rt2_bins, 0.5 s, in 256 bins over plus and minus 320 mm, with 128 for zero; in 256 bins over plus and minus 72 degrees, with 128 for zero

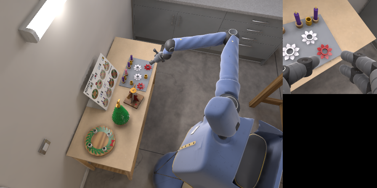R 713 -592 229, 50 -29 -82, -27 -95 17, 40, tips 0 -32 177, 15 30 178, -15 30 178. Base. Camera 244 424 1576, 25 -42 -87, -85 -52 1

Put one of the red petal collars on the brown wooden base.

0 146 118 91 128 128 128 189 128 128 128 128 128 128 128 128 128 128 128 128
